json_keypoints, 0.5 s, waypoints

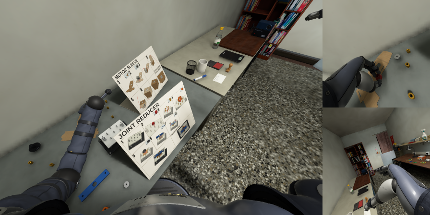R 470 -467 584, 91 -5 -40, 8 -95 31, 96, tips 15 -12 123, 21 106 124, 4 106 125, -13 107 122, -28 104 102. L 555 378 70, 6 11 -99, -45 -88 -12, 13, tips 15 -32 124, 24 -61 125, 6 -59 126, -10 -41 57, -22 -42 51. Base. Camera 125 -5 654, 62 -4 -79, -6 -100 0
{"right": {"points": [360.5, -461.4, 632.5, 465.3, -412.5, 566.3, 475.1, -522.4, 602.1], "thumb": [14.9, -12.0, 123.1], "index": [21.1, 105.7, 124.2], "middle": [3.9, 106.3, 125.3], "ring": [-12.5, 106.7, 121.6], "little": [-28.2, 104.4, 102.2]}, "left": {"points": [548.2, 365.0, 189.3, 547.5, 363.6, 68.2, 562.4, 392.6, 72.3], "thumb": [15.4, -32.0, 124.2], "index": [23.7, -60.7, 125.4], "middle": [5.5, -59.0, 125.5], "ring": [-10.2, -41.5, 56.7], "little": [-21.8, -41.5, 51.3]}, "base": [0.0, 0.0, 0.000]}

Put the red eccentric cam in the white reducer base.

{"right": {"points": [360.3, -461.3, 632.6, 465.2, -412.4, 566.4, 474.9, -522.3, 602.2]}, "left": {"points": [527.4, 351.9, 202.2, 536.6, 359.1, 82.3, 551.7, 372.3, 86.0], "thumb": [16.2, -46.6, 119.9], "index": [22.8, -53.8, 123.2], "middle": [5.9, -52.6, 122.5], "ring": [-10.5, -41.7, 56.6], "little": [-21.2, -40.8, 51.8]}}
